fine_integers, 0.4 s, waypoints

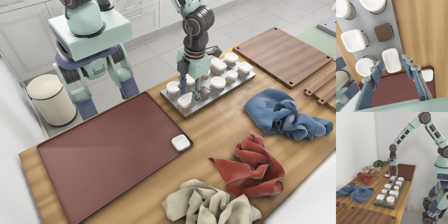R 492 148 81, 1 -1 -100, 100 -3 1, 55. Base. Camera 868 -256 669, -48 40 -78, 62 79 2
49169,14768,8135,22433,21823,-58,5548,0,0,0

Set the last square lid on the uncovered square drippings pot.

49896,13998,10061,23896,20347,-74,5547,3,0,0
